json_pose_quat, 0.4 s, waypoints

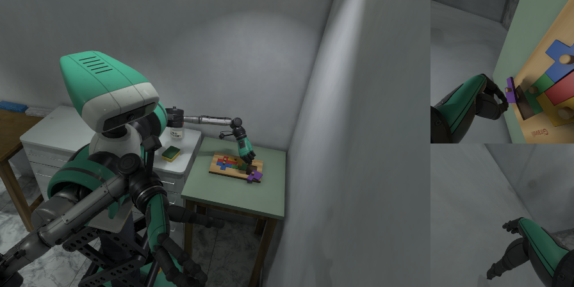R 406 -413 651, 97 -11 -23, -9 -99 8, 96, tips 15 -12 123, 21 106 124, 4 106 125, -13 107 122, -28 104 102. L 486 517 80, 59 10 -80, -9 99 6, 0, tips 16 -40 123, 17 -51 123, 6 -45 62, -10 -43 56, -22 -42 50. Base. Camera 431 -705 1097, -9 79 -61, 98 18 8
{"right": {"position": [0.406, -0.413, 0.651], "rotation": [0.061, 0.785, -0.010, 0.617], "gripper": 0.096, "thumb": [0.015, -0.012, 0.123], "index": [0.021, 0.106, 0.124], "middle": [0.004, 0.106, 0.125], "ring": [-0.013, 0.107, 0.122], "little": [-0.028, 0.104, 0.102]}, "left": {"position": [0.486, 0.517, 0.080], "rotation": [0.315, -0.032, 0.948, 0.041], "gripper": 0.000, "thumb": [0.016, -0.040, 0.123], "index": [0.017, -0.051, 0.123], "middle": [0.006, -0.045, 0.062], "ring": [-0.010, -0.043, 0.056], "little": [-0.022, -0.042, 0.050]}, "base": [0.000, 0.000, 0.000]}

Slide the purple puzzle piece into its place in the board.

{"right": {"position": [0.405, -0.414, 0.651]}, "left": {"position": [0.491, 0.510, 0.084], "rotation": [0.313, -0.051, 0.947, 0.047], "thumb": [0.015, -0.041, 0.124], "index": [0.017, -0.051, 0.125], "middle": [0.006, -0.044, 0.074], "ring": [-0.010, -0.040, 0.066], "little": [-0.021, -0.039, 0.059]}}
